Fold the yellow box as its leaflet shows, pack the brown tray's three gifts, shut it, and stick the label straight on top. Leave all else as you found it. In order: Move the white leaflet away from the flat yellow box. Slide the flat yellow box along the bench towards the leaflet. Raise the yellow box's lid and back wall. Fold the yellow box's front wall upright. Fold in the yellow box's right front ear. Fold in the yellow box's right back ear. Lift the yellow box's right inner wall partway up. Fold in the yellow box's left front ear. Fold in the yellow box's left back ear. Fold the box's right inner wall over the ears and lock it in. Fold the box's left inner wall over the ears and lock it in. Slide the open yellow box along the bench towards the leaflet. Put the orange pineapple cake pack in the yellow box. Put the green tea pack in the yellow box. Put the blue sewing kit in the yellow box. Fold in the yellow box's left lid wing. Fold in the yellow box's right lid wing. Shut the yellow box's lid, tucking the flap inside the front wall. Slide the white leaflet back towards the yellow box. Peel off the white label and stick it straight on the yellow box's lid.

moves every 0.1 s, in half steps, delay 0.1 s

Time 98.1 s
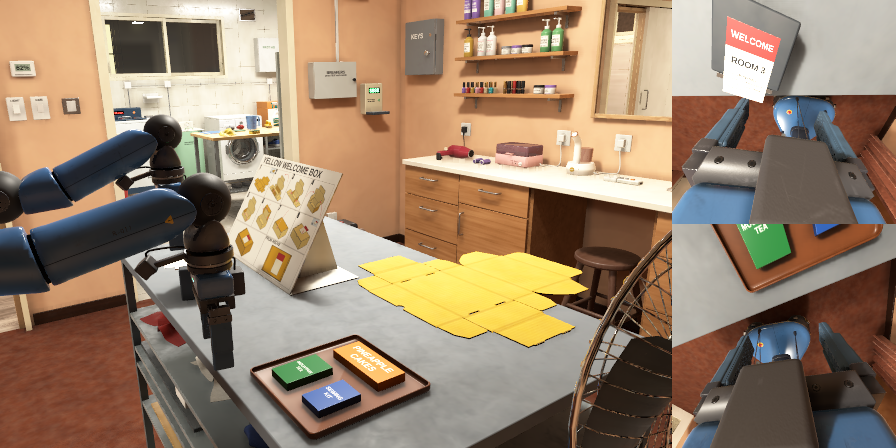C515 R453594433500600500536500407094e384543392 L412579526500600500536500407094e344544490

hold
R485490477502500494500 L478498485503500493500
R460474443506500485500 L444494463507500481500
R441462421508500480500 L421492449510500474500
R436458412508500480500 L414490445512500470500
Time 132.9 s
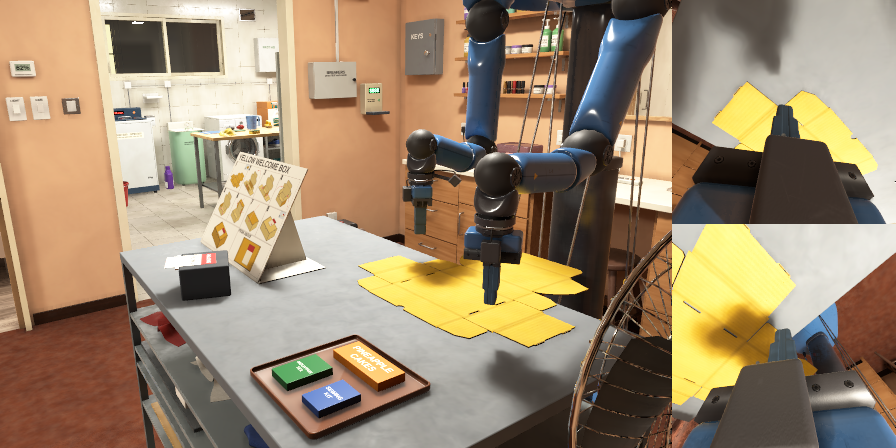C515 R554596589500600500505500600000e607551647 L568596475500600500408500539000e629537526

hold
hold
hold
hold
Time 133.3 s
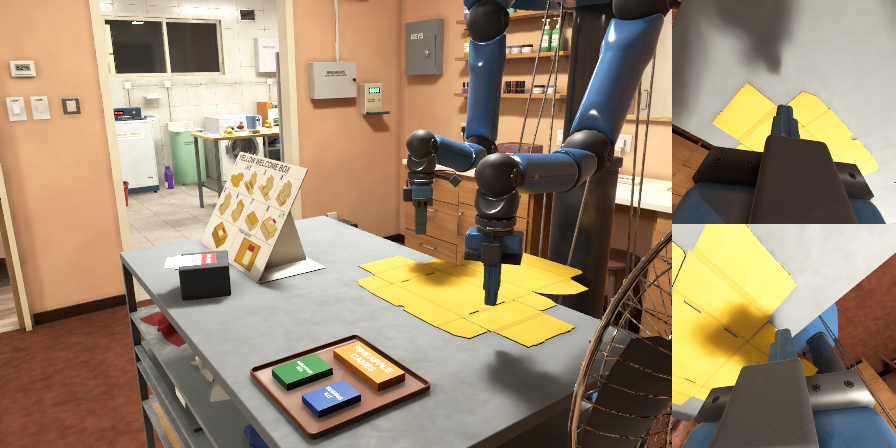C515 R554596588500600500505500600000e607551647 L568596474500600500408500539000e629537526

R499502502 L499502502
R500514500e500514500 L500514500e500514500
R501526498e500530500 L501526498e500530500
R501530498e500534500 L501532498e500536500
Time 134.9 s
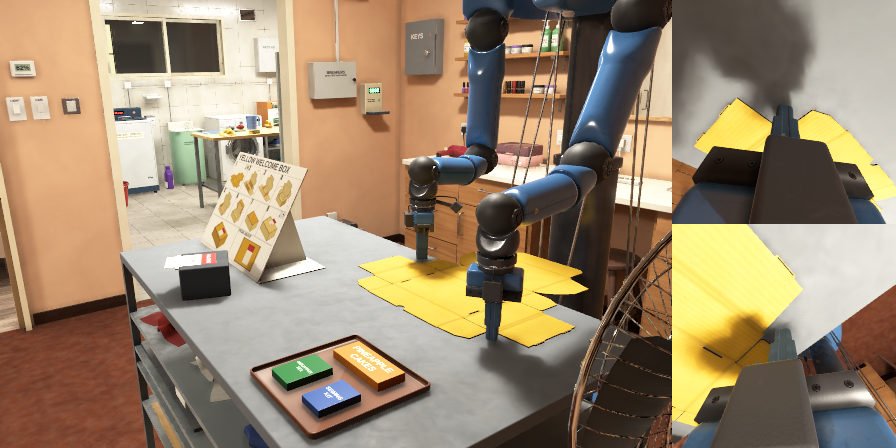C515 R555614588500600500505500600000e608557648 L569614474500600500408500538000e629543525

R500508500
L500508500
hold
hold
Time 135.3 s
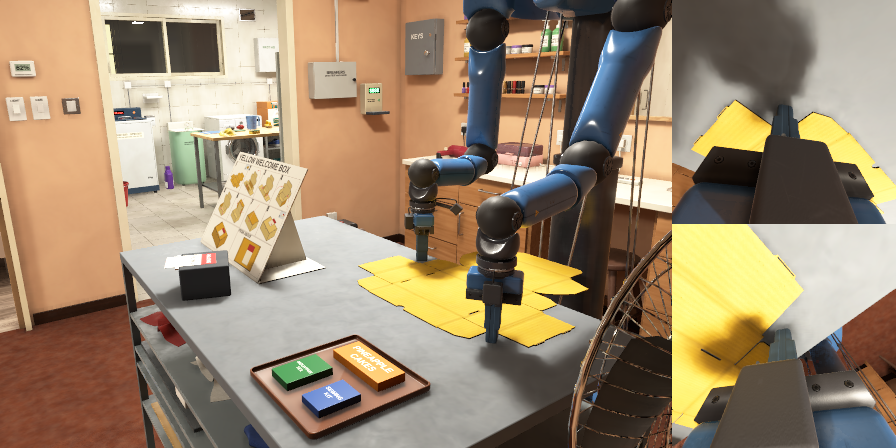C515 R555615588500600500505500600000e608557648 L569615474500600500408500538000e629542525

R500502500 L500502500
R501498498 L502500501
R498498489 L504498511
R496498482 L504498521
R492498494 L499500522
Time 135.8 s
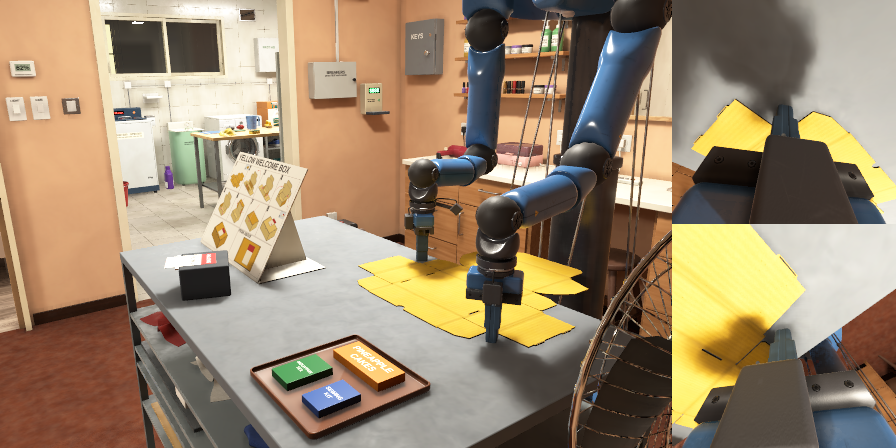C515 R555615587500600500505500600000e608557647 L569615475500600500408500538000e630544526

R486498512 L493500520
R480500523 L483498522
R476500525 L479500527
R473500525 L478500529
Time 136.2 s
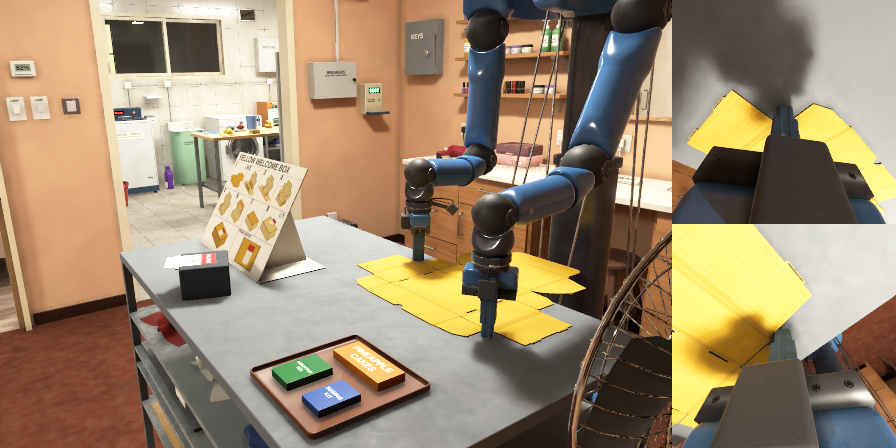C515 R552614589500600500505500600000e607557646 L567614480500600500408500538000e630544529

R475500526 L479500527
R477500527 L479500527
R478500529 L480498530
R481498531 L481500531
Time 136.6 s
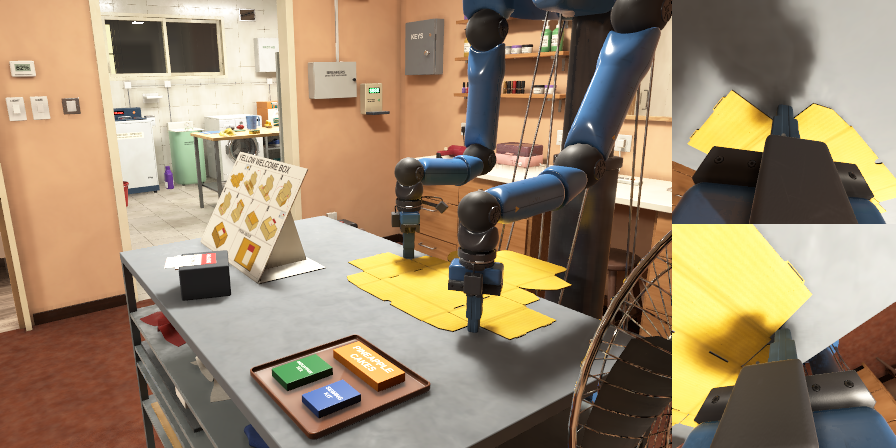C515 R547614594500600500505500600000e607557647 L563615486500600500408500538000e628544531

R484498531 L483500529
R491500526 L485500526
R496500522 L490498520
R499494517 L495492506
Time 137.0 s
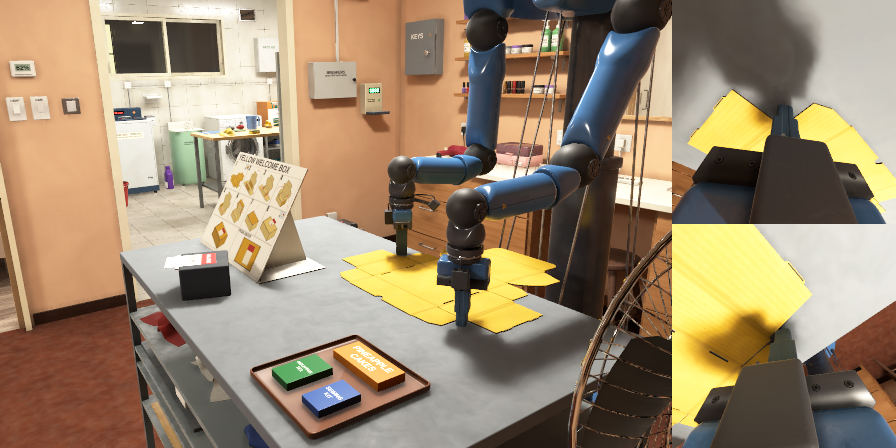C515 R543614601500600500505500600000e608557648 L559615493500600500408500538000e627545534

R502486511 L498484496
R502470507 L498470493
R504460508500504497500 L497460498503496500500
R511472516493528487500 L483472519518476503500
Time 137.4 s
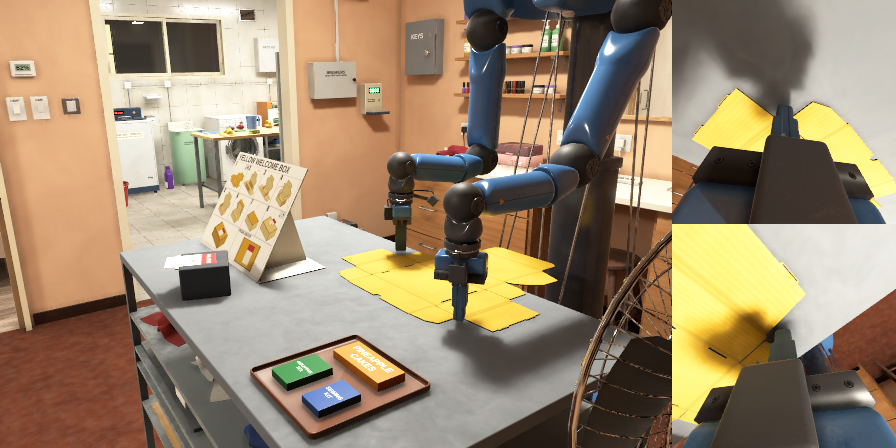C515 R543609603500600500505500600000e609557648 L558610492500600500407500538000e626544533

R516488525485554476500 L464492543534456505500
R518494529482566471500 L457502553541448506500
R519496527480568470500 L456502552542446507500
R518496526480566470500 L454500550542446507500
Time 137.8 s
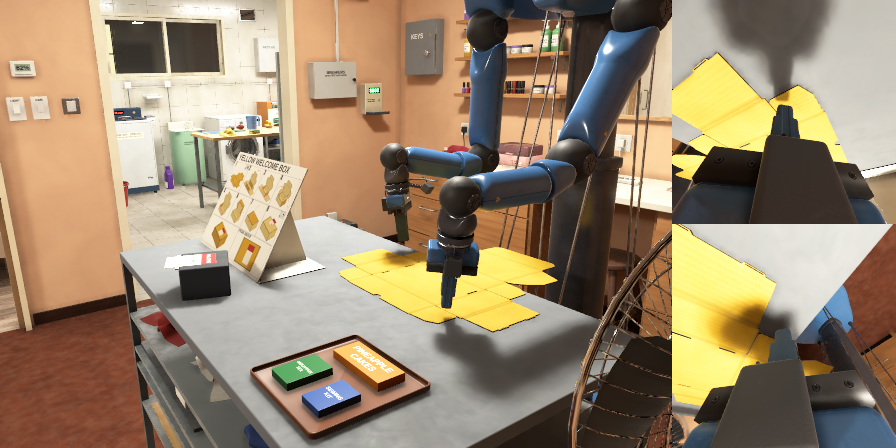C515 R547606609515598485545507589000e612557649 L550608502492597524401491505000e622541529

R518494526482566471500 L454498550542446507500
R518492526482566471500 L454498550541444509500
R518496526477562470500 L454498548540444508500
R522518527465546471500 L454498548542444507500
